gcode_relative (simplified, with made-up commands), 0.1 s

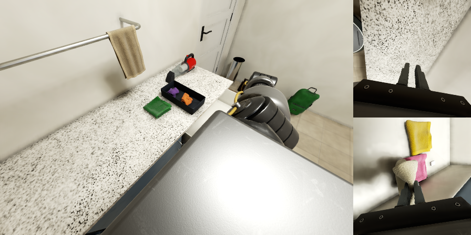R 86 -611 132, 0 -57 -82, 1 -82 57, 11. L 457 295 517, 47 -17 -87, 88 11 46, 16. Base. Head -48 52. Camera 100 -56 907, 41 -46 -79, -74 -67 0

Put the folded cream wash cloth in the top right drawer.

T1 G91 G1 X-0.8 Y9.3 Z-6.9 A0.4 B-0.1 C0.0 S7.1
